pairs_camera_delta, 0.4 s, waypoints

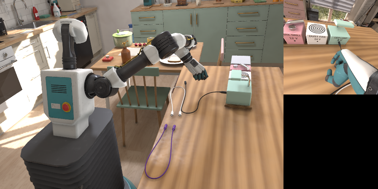R 342 -94 1379, 29 68 68, 62 41 -67, 10, tips 18 29 107, 18 65 107, 7 43 74, -10 40 66, -22 39 59. Base. Camera 1468, -10 -87 -47

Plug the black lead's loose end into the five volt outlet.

position x=-43 y=+0 z=+52 rotation rx=-3.7 ry=-21.9 rz=-15.3 grip=+1 thumb thumb_x=+0 thumb_y=-1 thumb_z=-1 index index_x=+0 index_y=+0 index_z=+0 middle middle_x=+0 middle_y=+0 middle_z=+0 ring ring_x=+0 ring_y=+0 ring_z=-1 little little_x=+0 little_y=+0 little_z=+0 | base forward=+0 left=+0 turn_left=+0.0
